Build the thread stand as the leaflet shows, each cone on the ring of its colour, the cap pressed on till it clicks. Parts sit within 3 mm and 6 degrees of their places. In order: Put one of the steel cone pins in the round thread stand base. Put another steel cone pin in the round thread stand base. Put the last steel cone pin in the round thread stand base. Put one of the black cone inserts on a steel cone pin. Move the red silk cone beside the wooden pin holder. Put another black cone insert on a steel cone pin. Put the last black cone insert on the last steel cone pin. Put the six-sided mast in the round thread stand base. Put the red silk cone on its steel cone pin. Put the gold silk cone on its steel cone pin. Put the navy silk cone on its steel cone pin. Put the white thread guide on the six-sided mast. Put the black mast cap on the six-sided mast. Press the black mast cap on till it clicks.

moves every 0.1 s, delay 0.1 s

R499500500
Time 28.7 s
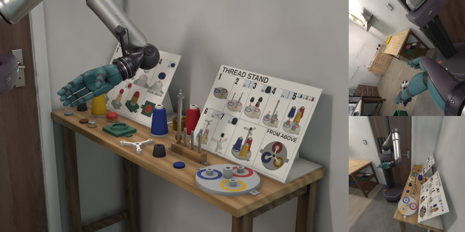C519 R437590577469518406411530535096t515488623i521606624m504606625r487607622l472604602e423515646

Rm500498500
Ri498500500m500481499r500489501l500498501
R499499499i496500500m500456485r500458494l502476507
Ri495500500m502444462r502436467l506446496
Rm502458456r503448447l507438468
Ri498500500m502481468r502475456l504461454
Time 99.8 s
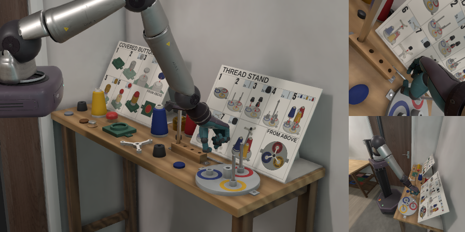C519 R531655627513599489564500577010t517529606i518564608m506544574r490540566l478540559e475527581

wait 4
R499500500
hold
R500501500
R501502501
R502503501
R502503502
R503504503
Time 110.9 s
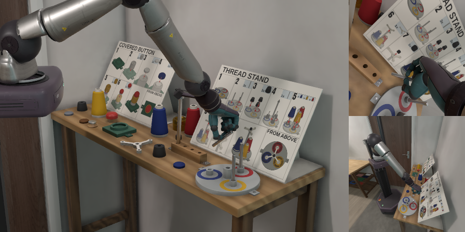C519 R538645628514598489564500577000t517535607i519555608m506544565r490542557l478541552e473524577

R492495493494501494500
R493495492494502494500e493481546
R493495492494501493500
R493495492494502493500
R493495492494502493500
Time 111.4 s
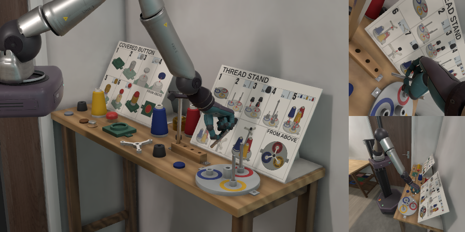C519 R536644625522596481565501576000t517535607i519555608m506544565r490542557l478541552e471517592

R493495492494502494500
R493494492494501494500
R493495492493501494500
R493495492493501493500
R493496492494502493500
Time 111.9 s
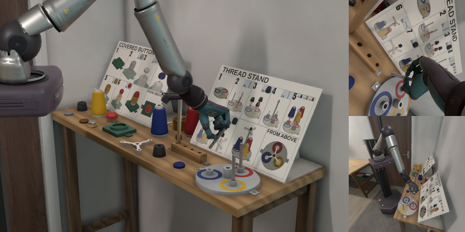C519 R534643622528592473566501575000t517535607i519555608m506544565r490542557l478541552e467513606

R493496492494502493500
R493496492494502493500
R493496492494501493500
R493496492494501493500
R493496491494501494500
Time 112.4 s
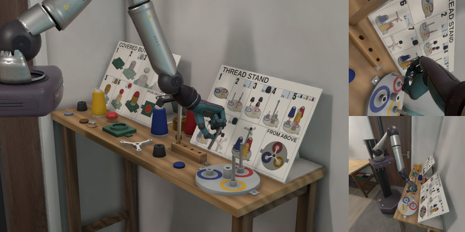C519 R532641619536587465568501574000t517535607i519555608m506544565r490542557l478541552e464513619

R493496491494502494500
R494497491494502494500
R494498491494502493500
R495498490494501494500
R495499490494501494500
